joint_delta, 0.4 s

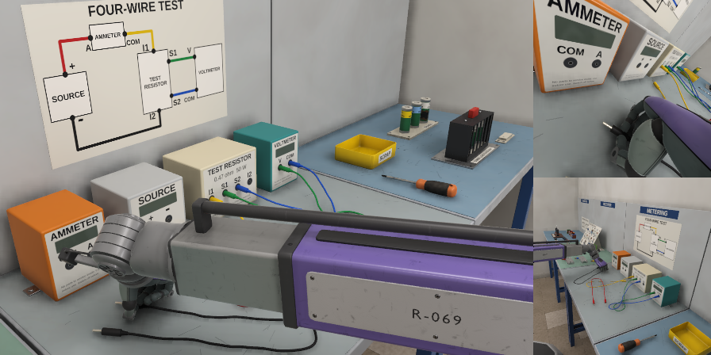R joints 5 85 122 -35 -71 89, 707 -154 -5, 16 5 -99, 11 -99 -3, 0, tips 18 36 103, 20 55 102, 7 35 83, -8 31 76, -18 32 67. Torso joints 628. Base. Camera 304 426 532, 26 -88 -40, -96 -28 0

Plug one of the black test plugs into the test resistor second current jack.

R500509498502492495500t503523484i504480484m500498494r500498494l502498494 B500500500
